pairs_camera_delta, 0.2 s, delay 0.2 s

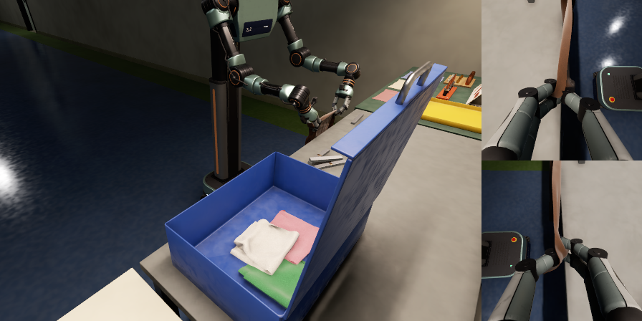R 345 -158 1332, 46 44 77, 74 29 -61, 0, tips 0 0 143, 12 4 147, -12 3 148. L 500 -249 1473, -37 93 0, -74 -29 61, 0, tips 0 -10 140, 12 3 144, -12 4 143. Base. Camera 1458, 0 -84 -54

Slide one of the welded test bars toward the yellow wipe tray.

R: position x=+24 y=+15 z=-10 rotation rx=-1.5 ry=+0.7 rz=-1.1 thumb thumb_x=+0 thumb_y=+26 thumb_z=-19 index index_x=+0 index_y=-24 index_z=-15 middle middle_x=+0 middle_y=-27 middle_z=-16 | L: position x=+22 y=+15 z=-10 rotation rx=-0.9 ry=+0.9 rz=-1.3 thumb thumb_x=+0 thumb_y=-16 thumb_z=-13 index index_x=+0 index_y=+17 index_z=-11 middle middle_x=+0 middle_y=+16 middle_z=-10 | base forward=+0 left=+0 turn_left=+0.0
